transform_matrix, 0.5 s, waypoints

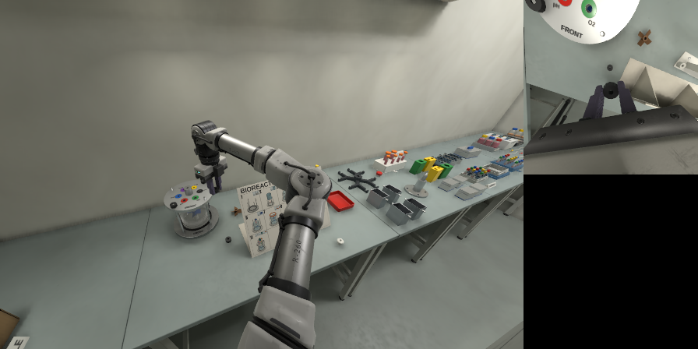R 807 -43 279, -2 0 -100, 61 -79 -1, 25. Base. Camera 254 -30 700, 78 -28 -56, -34 -94 0
matrix: 0.790 0.612 -0.017 0.807 0.612 -0.790 0.000 -0.043 -0.014 -0.010 -1.000 0.279; gripper: 0.025
base: 0.000 0.000 0.000

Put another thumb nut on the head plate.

matrix: 0.678 0.735 -0.007 0.867 0.735 -0.678 -0.006 -0.002 -0.009 -0.001 -1.000 0.242; gripper: 0.000
